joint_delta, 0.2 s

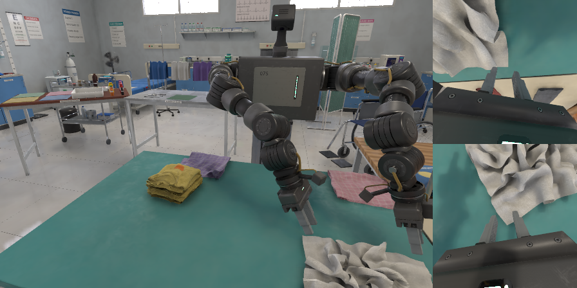R joints 90 -7 -114 47 -41 19 89, 681 90 832, 19 46 -87, 93 -38 0, 33. L joints 97 13 -130 52 -68 7 13, 703 334 833, 18 32 -93, -87 49 0, 34. Torso joints 666. Base. Camera 1242 -55 1277, -91 -18 -37, -19 98 0

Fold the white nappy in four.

R496493497487502504497500 L495499498493505500497500 B500500500
